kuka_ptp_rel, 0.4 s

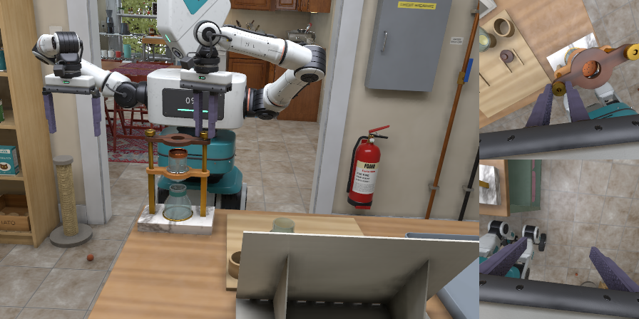R joints 11 115 19 126 -53 98 -140, 280 -340 232, 0 0 -100, 0 -100 0, 128. L joints 126 24 -90 93 125 -102 56, 385 75 287, 0 0 -100, -29 -96 0, 26. Torso joints 278. Base. Camera 1418 216 608, -93 -4 -36, -6 100 5

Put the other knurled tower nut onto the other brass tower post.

R: PTP_REL {A1 -0.15, A2 0.07, A3 0.04, A4 -0.01, A5 -0.01, A6 -0.10, A7 -0.01}
L: PTP_REL {A1 -3.44, A2 0.18, A3 4.16, A4 -0.10, A5 -2.14, A6 -2.37, A7 -46.21}
L: GRIP(15.5)
